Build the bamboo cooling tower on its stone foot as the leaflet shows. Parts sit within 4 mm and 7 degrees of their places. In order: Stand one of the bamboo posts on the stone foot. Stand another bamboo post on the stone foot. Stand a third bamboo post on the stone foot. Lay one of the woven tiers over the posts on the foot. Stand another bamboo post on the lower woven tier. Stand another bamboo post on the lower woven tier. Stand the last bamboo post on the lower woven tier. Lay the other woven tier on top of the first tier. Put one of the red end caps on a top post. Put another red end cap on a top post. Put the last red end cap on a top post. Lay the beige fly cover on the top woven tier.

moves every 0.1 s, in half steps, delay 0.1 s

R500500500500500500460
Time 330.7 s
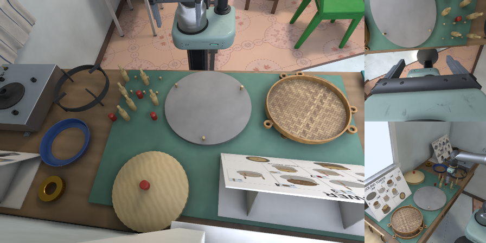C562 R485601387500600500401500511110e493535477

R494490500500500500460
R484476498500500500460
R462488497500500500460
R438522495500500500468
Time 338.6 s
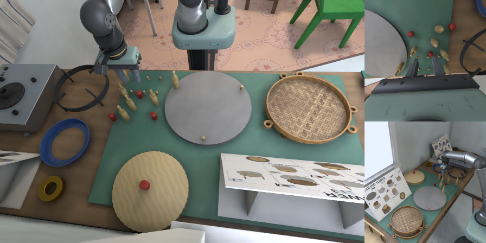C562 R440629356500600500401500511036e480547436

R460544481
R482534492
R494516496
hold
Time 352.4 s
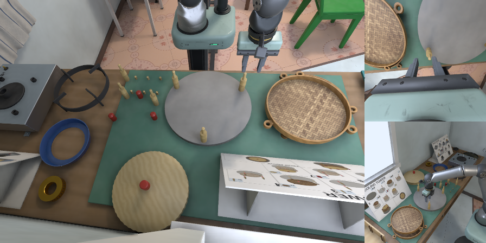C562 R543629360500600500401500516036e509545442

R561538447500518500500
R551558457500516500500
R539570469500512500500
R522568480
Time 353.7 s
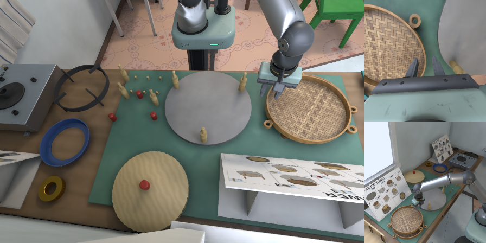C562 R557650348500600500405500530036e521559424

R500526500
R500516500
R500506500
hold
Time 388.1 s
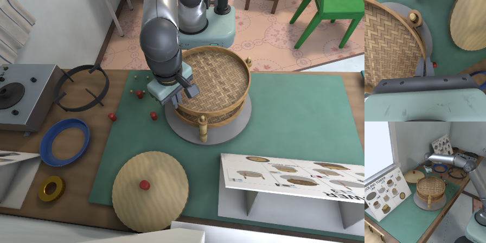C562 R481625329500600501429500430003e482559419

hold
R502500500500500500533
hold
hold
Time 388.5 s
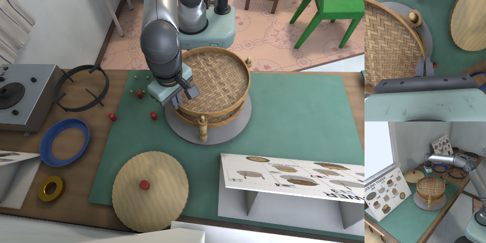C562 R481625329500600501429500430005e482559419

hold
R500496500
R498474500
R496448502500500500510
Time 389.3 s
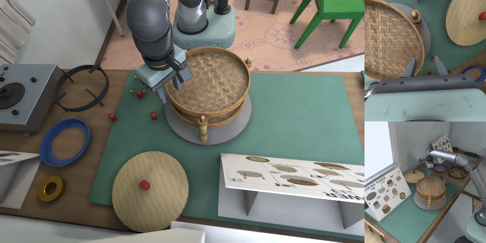C562 R477610331500600500429500430046e482557421

R421562534
R427574533
R441584527
R456594519
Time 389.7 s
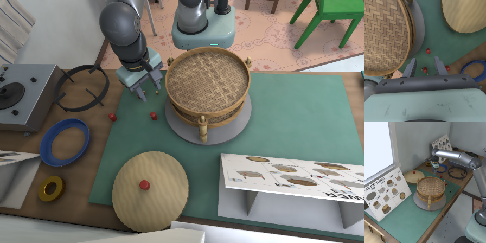C562 R460621338500600500429501430046e475554426

R478602510
R494600504
R500580500
R500558500
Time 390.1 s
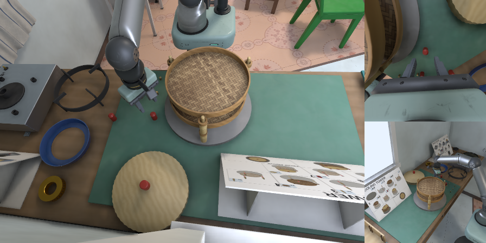C562 R454643341500600501429501430046e472556424

R500530500
hold
hold
hold
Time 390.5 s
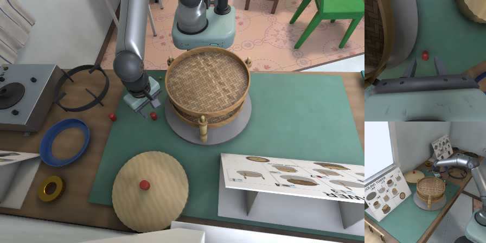C562 R454651341500600501429500430046e471558422

R500518500
R500536500498500500500
R500538500
R500528502
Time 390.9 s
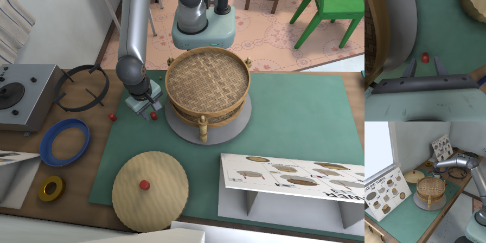C562 R454656341500600500429500430046e470559421

R502516502
hold
R500500500
R500500500500500500460
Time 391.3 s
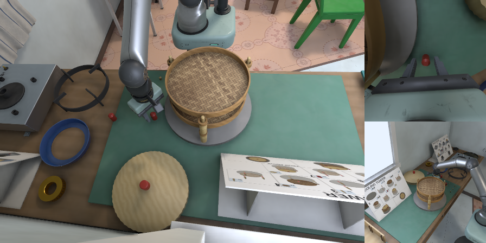C562 R454659341500600500429500430046e470560421

R500500500500500500460
R500498500500500500468
hold
R500500500
hold
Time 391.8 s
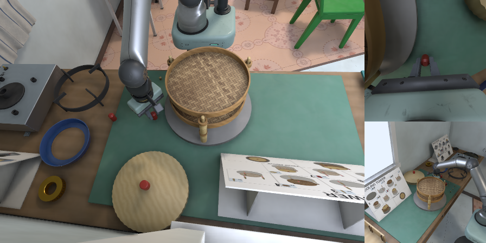C562 R454659341500600500429500430021e470560421

hold
R500478500
R500452500
R500422500
R500404500
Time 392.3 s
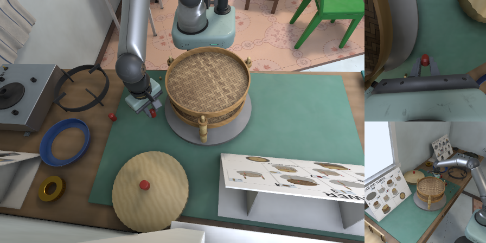C562 R454652341500600500429500430021e471559422

R502396500
R508394502
R522396504
R538404509
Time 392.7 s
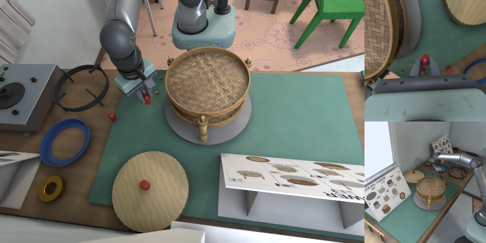C562 R455628341500600499429500430021e473554428

R556416515
R570426519
R582440524
R590456526
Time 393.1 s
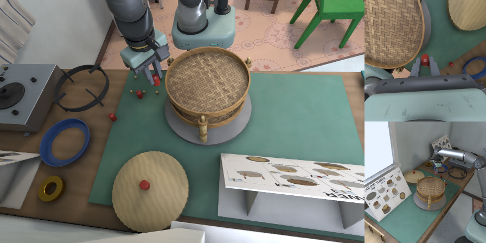C562 R469610345500600499429499430021e479548434

R598468526
R602478526
R601486528
R601492528
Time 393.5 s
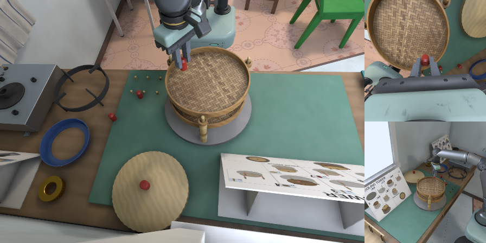C562 R491604351500600499429499430021e487544441

R603496528
R603498528
R603502528
R601506528
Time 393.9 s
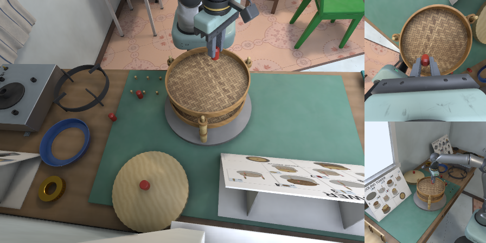C562 R514603357500600500429500430021e493542445

R599514528
R594522526
R568530517
R538532511
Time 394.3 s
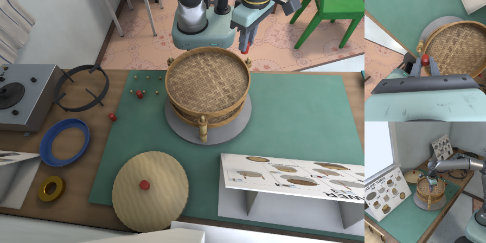C562 R535607363500600500429500430021e498542446

R514520504
hold
hold
hold
R500506500
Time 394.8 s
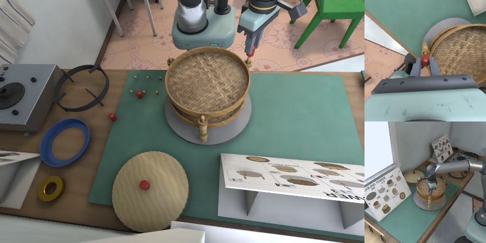C562 R538610364500600500429500430021e500542446

R500514500
R500524500
R500530498
R500532498
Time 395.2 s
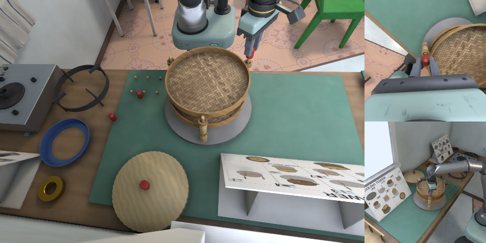C562 R538613364500600500429500430021e500542445

R500528500
R500516502
hold
R500502500
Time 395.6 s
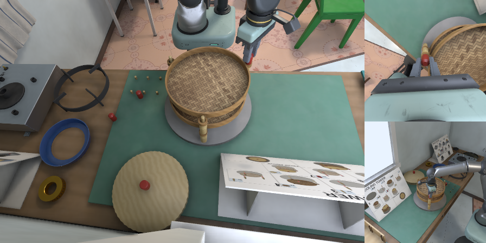C562 R538619364500600500429500430021e500542444

hold
R500502500500500500525
hold
hold
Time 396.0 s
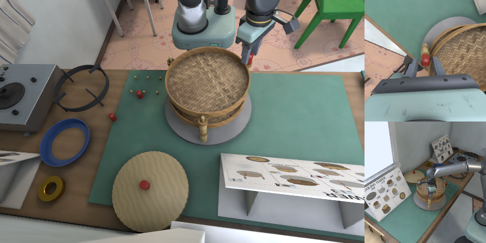C562 R538619364500600500429500430046e500542444

hold
R500496500
R496474500
R488450500
R460440501500502500500
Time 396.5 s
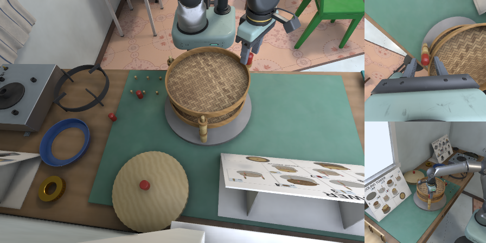C562 R538617364500600499429500430046e500542445

R430440501500504500500
R408458502500504500500
R398480504500504500500
R394496504502506500500
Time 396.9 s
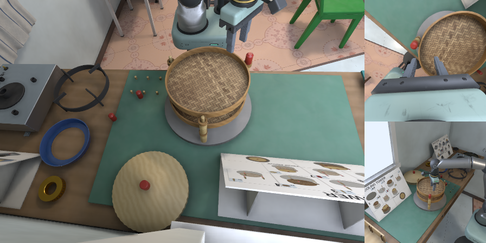C562 R524605364500600499428500431046e496540451

R394504504502506500500
R394512502500506502500
R394516502500506502500
R396520502500504500500
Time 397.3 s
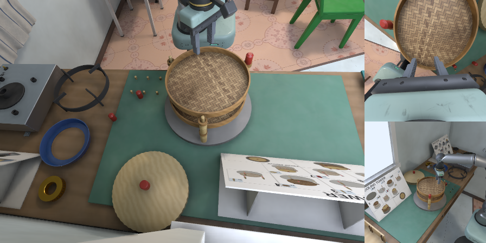C562 R500605365500600500424500434046e492539455

R396526502500504500500
R396528504500506500500
R398532502500506500500
R402538502500506502500
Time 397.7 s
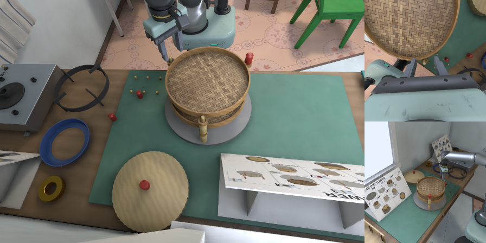C562 R477611366501600500422500437046e487539455

R406544502500504502500
R408552502500504500500
R412562502500504500500
R424572503500504502500
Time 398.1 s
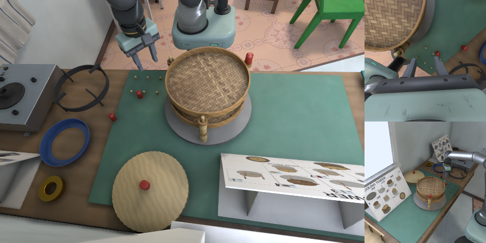C562 R455621366500600500420500440046e481541450

R434582503500504502500e463518471
R450590501
R464592501500502500500
R482576500
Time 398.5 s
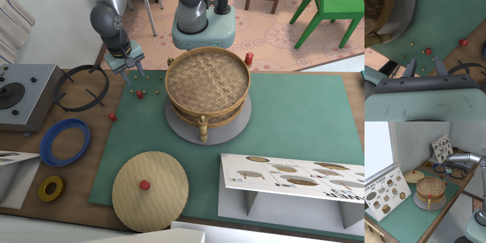C562 R440639366500600500418500442046e474545443

R490552500
R498526502
R500508500
hold
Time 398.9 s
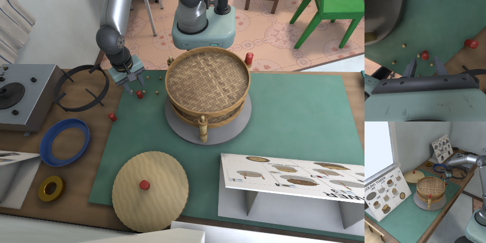C562 R438651367500600500418500443046e470548438

hold
R500518500
R500536500
R500538500
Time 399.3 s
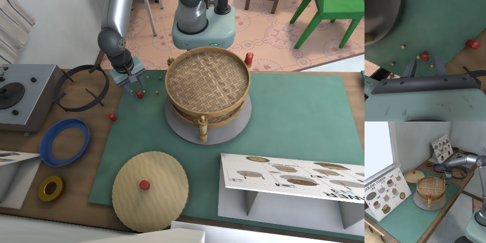C562 R438654366500600500418500443046e470549438

R502528502
R502516502
hold
hold
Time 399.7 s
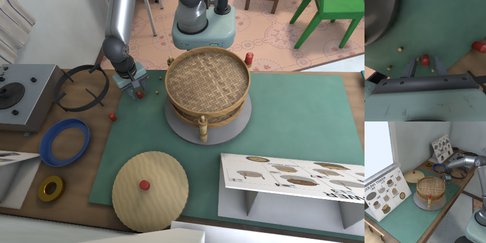C562 R438659367500600500418500443046e469550435

R500500500500500500460
R500500500500500500460
R500500500500500500460
R500500500500500500479
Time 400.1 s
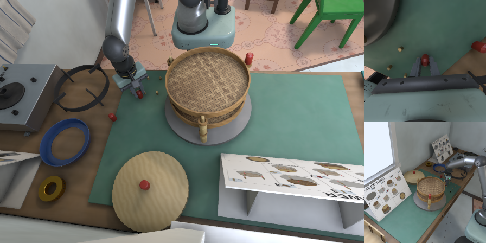C562 R438659367500600500418500443021e469550435

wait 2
R500478500
R502452500
R518428502
R534416505
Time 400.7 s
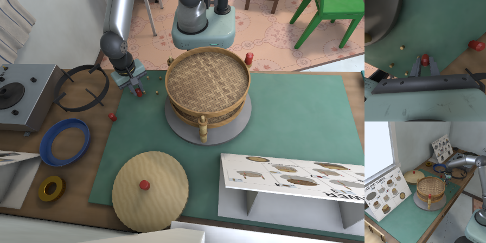C562 R438654367500600500418500443021e470549437

R548410507
R556412509
R562416509
R566418509
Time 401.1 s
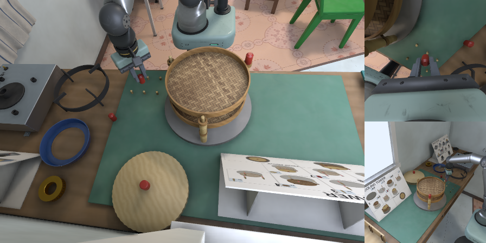C562 R448635368500600500418500443021e478543447

R568422509
R570424509
R574430509
R572440509
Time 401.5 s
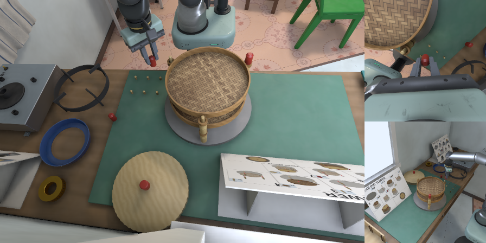C562 R463617370500600500418500443021e485539456

R556472507
R536502505
R516510502
hold
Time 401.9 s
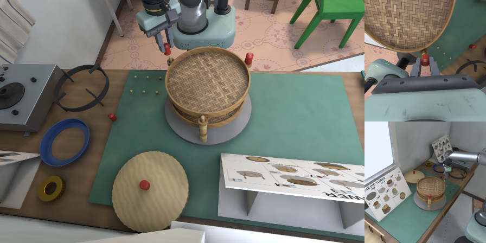C562 R475610372500600500418500443021e488537460

R500500500
hold
R500502500
R500506500502500498500
R500514500504500496500
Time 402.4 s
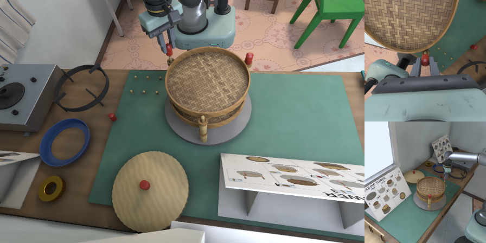C562 R476611372500600500418500443021e489537461

R498522498
R500530500
R500532500
R500528500
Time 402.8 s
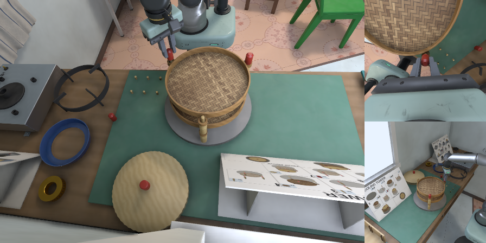C562 R476616372502600502418503443021e488538459

R500516500
hold
R500502500
hold
R500502500500500500525
